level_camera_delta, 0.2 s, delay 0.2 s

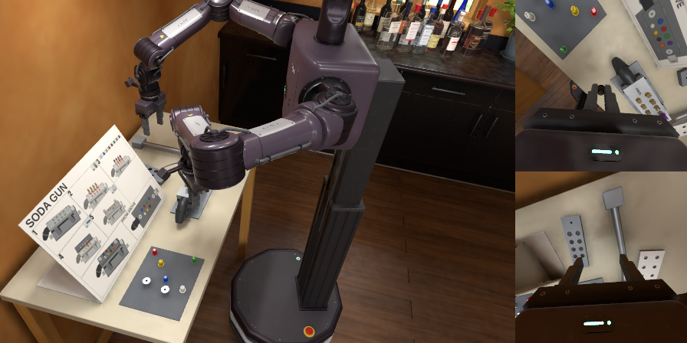R -303 795 1118, 0 100 0, 41 0 91, 68. L -119 816 786, 0 100 -1, -53 1 85, 12. Base. Camera 1812, 6 66 75, 100 -9 0

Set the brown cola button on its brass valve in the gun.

R500501500 L496500598500500500488 B500500500
